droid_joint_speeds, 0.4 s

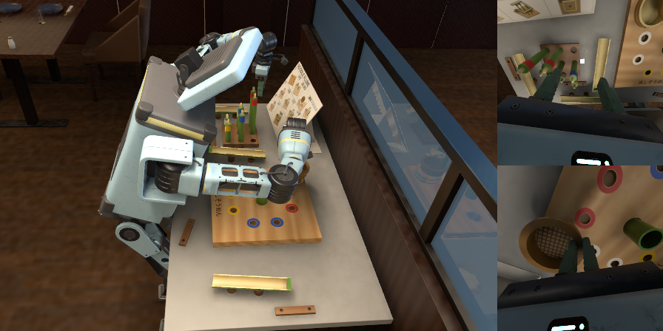R joints 104 5 -85 83 -100 93 -58, 480 40 128, 1 -1 -100, -70 -71 0, 11. L joints 127 72 -78 119 107 -109 36, 383 355 315, 0 -1 -100, -25 -97 1, 64. Torso joints 440. Base. Camera 169 -1192 1193, 9 76 -64, 100 -7 5

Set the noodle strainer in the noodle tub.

[-0.02, -0.15, -0.03, -0.07, -0.02, -0.02, 0.08, 1.00, 0.00, 0.00, 0.00, 0.00, 0.00, 0.00, 0.00, 0.42, 0.000, 0.000, 0.000, 0.000]
